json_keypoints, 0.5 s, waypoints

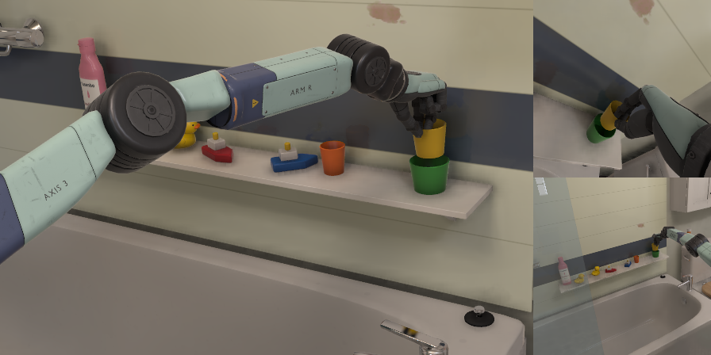R 677 -653 121, 24 -24 -94, 66 -66 34, 0, tips 15 39 124, 23 52 125, 7 54 125, -10 43 56, -22 42 51. Camera -672 -415 612, 92 2 -38, -2 -100 -9
{"arm": {"points": [647.3, -624.2, 233.9, 669.9, -646.6, 117.7, 683.2, -659.9, 124.6], "thumb": [14.9, 38.5, 124.0], "index": [23.3, 51.8, 125.5], "middle": [6.8, 54.3, 124.7], "ring": [-10.5, 42.5, 55.8], "little": [-22.1, 42.0, 51.1]}}

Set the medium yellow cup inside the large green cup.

{"arm": {"points": [645.7, -627.3, 200.8, 668.8, -647.1, 84.3, 682.1, -660.5, 90.9], "thumb": [15.9, 48.6, 120.5], "index": [22.6, 46.8, 123.4], "middle": [6.3, 50.1, 122.9], "ring": [-10.6, 42.7, 55.5], "little": [-21.7, 42.1, 51.3]}}
